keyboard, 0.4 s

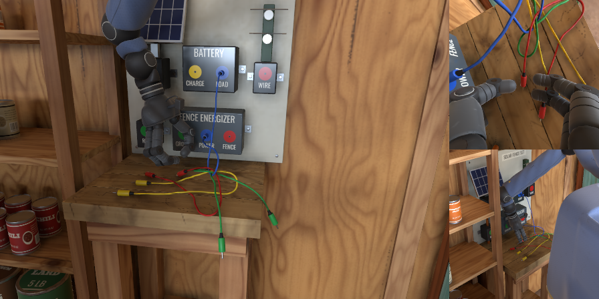R -116 269 780, 35 93 -6, -56 15 -82, 27, tips 0 -26 158, 15 24 160, -15 24 160. Camera 1093, 1 29 96, 100 -2 0

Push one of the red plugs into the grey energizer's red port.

> d1 f7 x1
